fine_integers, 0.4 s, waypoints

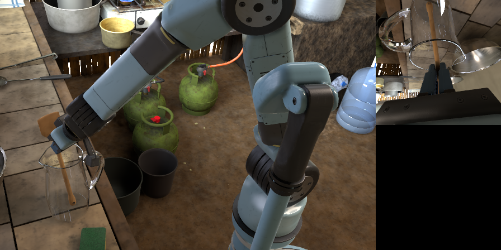R 474 470 952, 52 26 -81, -45 89 0, 10. Camera -364 591 1709, 67 -40 -63, -43 -90 10
47356,46965,95238,-5848,24630,1859,965

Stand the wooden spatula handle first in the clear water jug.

47098,46851,93309,-5845,24644,1874,49
